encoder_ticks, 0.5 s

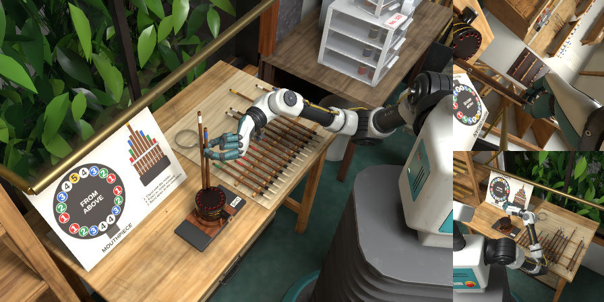R joints 9 30 118 93 -50 -137, 533 -150 282, 94 33 -1, -33 94 0, 6, tips 15 36 125, 24 56 126, 6 56 125, -10 40 64, -21 39 58. Torso joints 360. Base. Camera 409 572 1136, 7 -64 -76, -99 -11 0
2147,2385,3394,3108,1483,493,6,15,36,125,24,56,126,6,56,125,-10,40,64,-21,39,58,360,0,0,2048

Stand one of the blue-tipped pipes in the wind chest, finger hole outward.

2328,2400,3124,3370,1144,312,0,15,40,124,24,54,125,6,55,125,-10,40,64,-21,39,58,360,0,0,2048
